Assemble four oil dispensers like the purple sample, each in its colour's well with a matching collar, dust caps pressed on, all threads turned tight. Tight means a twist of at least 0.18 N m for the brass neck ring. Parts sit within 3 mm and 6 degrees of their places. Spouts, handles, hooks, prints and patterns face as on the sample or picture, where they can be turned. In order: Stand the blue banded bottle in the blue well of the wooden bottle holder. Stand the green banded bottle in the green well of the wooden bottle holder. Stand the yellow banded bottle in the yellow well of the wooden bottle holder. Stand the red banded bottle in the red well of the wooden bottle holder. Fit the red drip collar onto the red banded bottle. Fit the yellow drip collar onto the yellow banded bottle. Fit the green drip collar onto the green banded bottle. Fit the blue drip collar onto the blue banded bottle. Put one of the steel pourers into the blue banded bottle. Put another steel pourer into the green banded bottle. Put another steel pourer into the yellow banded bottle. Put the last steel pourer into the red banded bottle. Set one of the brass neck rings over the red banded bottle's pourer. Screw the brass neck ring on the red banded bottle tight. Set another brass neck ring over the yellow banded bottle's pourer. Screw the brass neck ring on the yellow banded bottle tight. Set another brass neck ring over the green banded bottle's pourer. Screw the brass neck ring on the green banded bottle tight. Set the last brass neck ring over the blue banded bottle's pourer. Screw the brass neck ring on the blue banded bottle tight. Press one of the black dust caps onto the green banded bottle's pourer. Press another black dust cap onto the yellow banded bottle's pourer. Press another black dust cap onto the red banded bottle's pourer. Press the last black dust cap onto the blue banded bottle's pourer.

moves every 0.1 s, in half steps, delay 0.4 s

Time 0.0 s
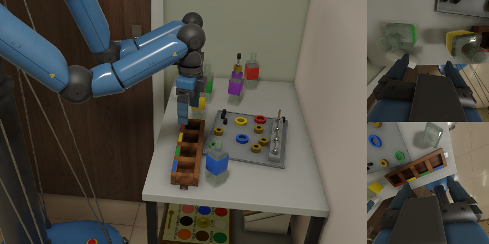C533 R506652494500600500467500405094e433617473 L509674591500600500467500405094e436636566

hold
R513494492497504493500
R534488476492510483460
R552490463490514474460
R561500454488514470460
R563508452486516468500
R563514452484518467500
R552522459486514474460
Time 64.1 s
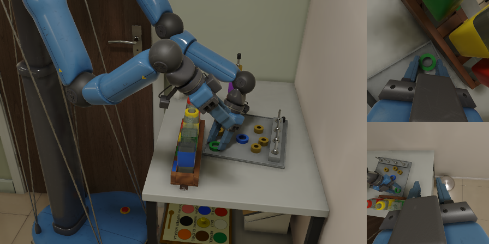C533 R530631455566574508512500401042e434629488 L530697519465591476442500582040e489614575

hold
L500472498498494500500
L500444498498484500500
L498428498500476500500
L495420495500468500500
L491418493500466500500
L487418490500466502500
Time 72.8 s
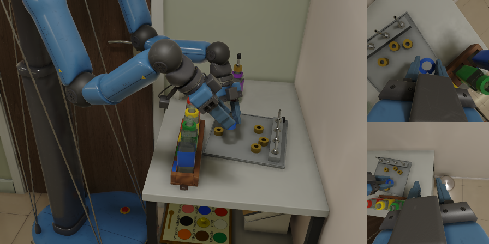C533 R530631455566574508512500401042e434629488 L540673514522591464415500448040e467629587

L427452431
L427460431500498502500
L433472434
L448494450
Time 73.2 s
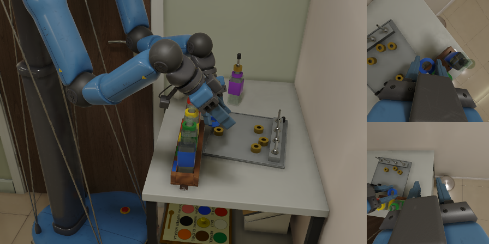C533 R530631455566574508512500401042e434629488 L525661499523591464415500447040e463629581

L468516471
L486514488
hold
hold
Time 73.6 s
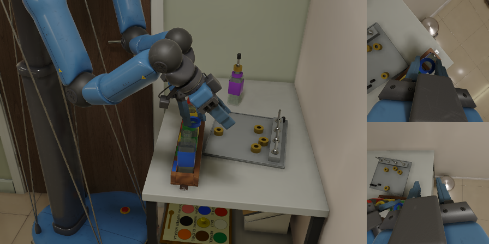C533 R530631455566574508512500401042e434629488 L509653484523591465416500446040e461626572

hold
L500502498
L501506496
L500508498
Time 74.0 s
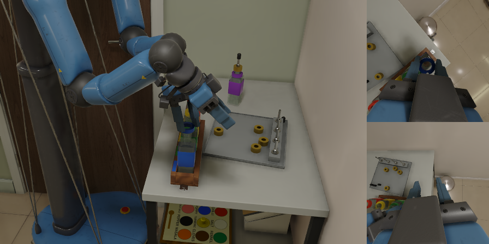C533 R530631455566574508512500401042e434629488 L506656481522591464416500446040e459626571

L500508500
L500508502
L500508502
hold
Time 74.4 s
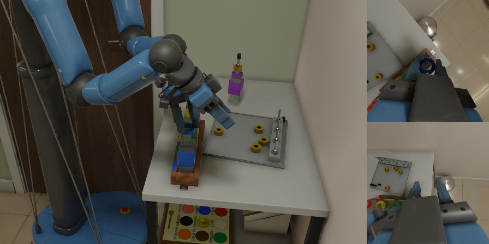C533 R530631455566574508512500401042e434629488 L507657481522591464416500446040e459626571

L500502500
hold
hold
L500514500
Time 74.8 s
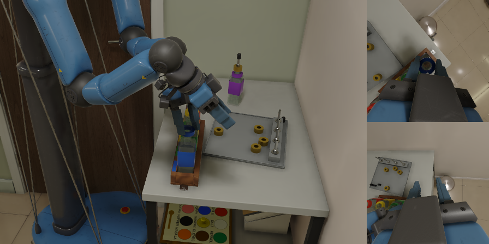C533 R530631455566574508512500401042e434629488 L507659481522591464416500446040e459626571

L500528500
L500530500
L500526500
L500520502
L500512502500500498515
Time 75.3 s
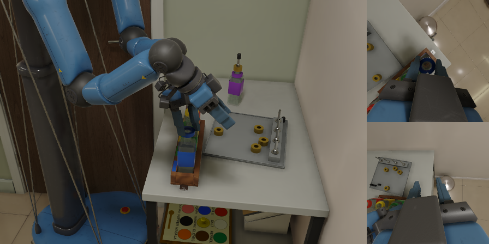C533 R530631455566574508512500401042e434629488 L507660481522591464416500446040e459626571

hold
hold
hold
hold
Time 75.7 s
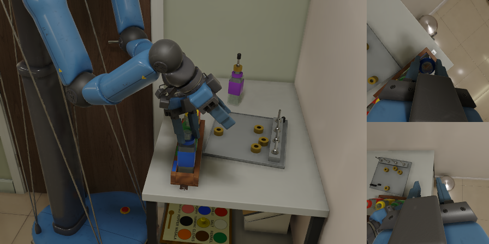C533 R530631455566574508512500401042e434629488 L507666481522591464416500446040e459627572

hold
hold
hold
L505472497498498500500
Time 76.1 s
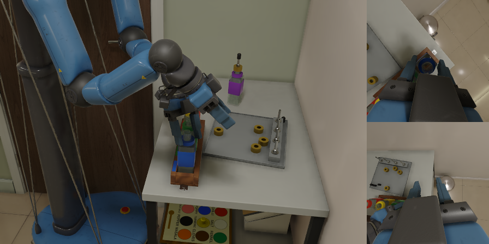C533 R530631455566574508512500401042e434629488 L507667481523591465416501446055e458627573

L515444494496496497500
L542446486494494497500
L570462478492492497500
L591484483493490495500
L602502494493490493490
L601516516491490493500
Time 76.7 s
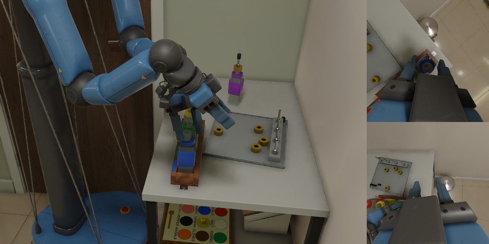C533 R530631455566574508512500401042e434629488 L508661480524590463416500445055e459626571

L594522536491490493471
L588526549491490493500
L585528554491490493500
L585528556493490493500
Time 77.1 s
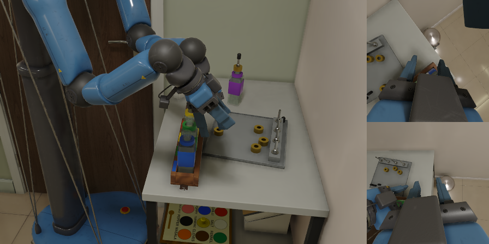C533 R530631455566574508512500401042e434629488 L527656477530587461420500440055e467621566

L585528554493490493500
L585528554493490493500
L585528554493490493500
L582532552493490493500
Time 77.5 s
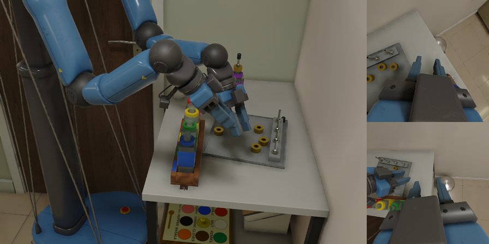C533 R530631455566574508512500401042e434629488 L548662486537582457425500434027e473622571

L572536547495492493500
L550536533497494493500
L525534520497496495500
L509520507
